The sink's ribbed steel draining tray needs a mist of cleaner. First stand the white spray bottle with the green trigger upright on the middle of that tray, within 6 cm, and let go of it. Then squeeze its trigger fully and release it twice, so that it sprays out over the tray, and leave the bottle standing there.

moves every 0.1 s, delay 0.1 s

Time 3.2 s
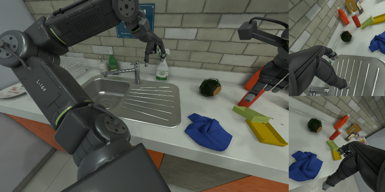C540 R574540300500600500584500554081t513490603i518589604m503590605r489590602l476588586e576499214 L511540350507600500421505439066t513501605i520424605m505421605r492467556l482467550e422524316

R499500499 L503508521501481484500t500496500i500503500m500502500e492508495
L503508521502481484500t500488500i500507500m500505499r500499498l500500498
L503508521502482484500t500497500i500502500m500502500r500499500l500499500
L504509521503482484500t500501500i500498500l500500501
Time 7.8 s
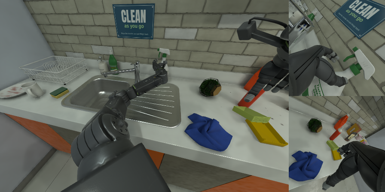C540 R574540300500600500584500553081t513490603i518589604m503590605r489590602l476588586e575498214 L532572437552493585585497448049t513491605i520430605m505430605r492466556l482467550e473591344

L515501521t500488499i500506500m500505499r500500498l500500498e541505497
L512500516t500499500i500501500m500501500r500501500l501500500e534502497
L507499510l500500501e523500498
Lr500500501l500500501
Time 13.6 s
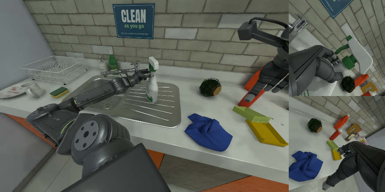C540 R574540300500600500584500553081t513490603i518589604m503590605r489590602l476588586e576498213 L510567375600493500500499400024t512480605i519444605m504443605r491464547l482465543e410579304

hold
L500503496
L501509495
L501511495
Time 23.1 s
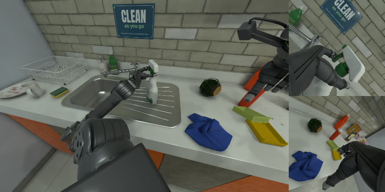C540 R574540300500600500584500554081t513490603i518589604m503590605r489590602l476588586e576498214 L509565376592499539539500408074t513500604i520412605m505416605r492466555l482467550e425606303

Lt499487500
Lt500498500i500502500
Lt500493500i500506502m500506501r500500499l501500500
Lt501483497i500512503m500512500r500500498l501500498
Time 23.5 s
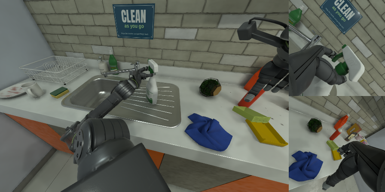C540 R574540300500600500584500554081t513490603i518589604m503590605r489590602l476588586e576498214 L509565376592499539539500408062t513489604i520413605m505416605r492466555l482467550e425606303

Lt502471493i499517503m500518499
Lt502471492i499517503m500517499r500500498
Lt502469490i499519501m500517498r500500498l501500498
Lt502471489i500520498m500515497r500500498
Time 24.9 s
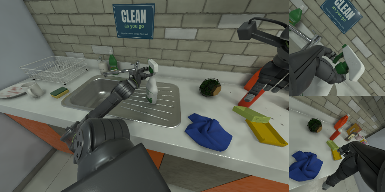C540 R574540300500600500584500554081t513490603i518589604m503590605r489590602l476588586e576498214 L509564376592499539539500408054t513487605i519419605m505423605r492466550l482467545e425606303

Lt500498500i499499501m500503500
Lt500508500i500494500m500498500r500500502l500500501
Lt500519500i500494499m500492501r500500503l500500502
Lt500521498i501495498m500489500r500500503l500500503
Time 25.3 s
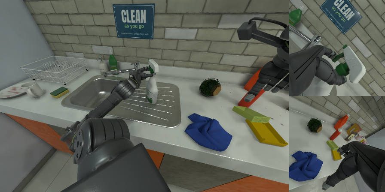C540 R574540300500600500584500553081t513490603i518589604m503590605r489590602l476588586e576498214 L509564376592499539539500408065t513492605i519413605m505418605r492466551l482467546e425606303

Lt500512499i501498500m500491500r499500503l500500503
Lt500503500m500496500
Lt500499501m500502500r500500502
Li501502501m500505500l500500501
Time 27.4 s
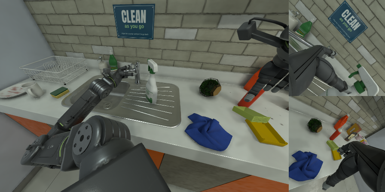C540 R574540300500600500584500554081t513490603i518589604m503590605r489590602l476588586e576499214 L483562375592499539539500408081t512510603i520411604m506410605r492466555l482467550e412597283

hold
hold
hold
hold
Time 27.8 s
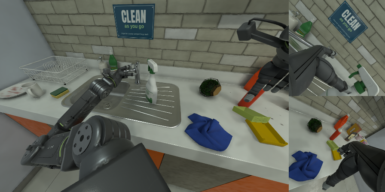C540 R574540300500600500584500554081t513490603i518589604m503590605r489590602l476588586e576499214 L482562375592499539539500408081t512510603i520411604m506410605r492466555l482467550e412597283

hold
hold
hold
hold
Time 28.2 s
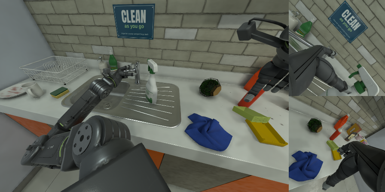C540 R574540300500600500584500554081t513490603i518589604m503590605r489590602l476588586e576499214 L482562375592499539539500408081t512510603i520411604m506410605r492466555l482467550e412597283

done
